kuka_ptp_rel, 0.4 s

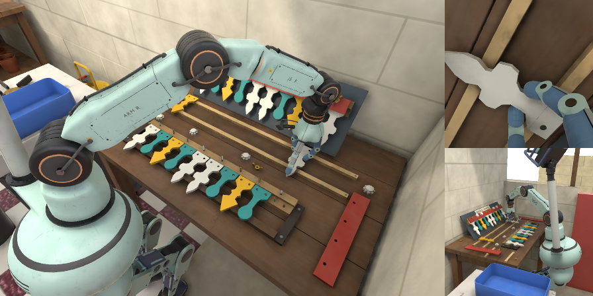R joints 36 50 60 4 66 -39, 480 -385 31, -8 0 -100, 100 2 -8, 70, tips 0 -95 140, 16 6 149, -16 5 150. Torso joints 184. Base. Camera -143 -540 676, 55 43 -71, 60 -80 -2

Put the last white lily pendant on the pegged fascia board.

PTP_REL {A1 2.10, A2 -6.91, A3 4.76, A4 0.18, A5 2.28, A6 -1.52}
GRIP(55.6)
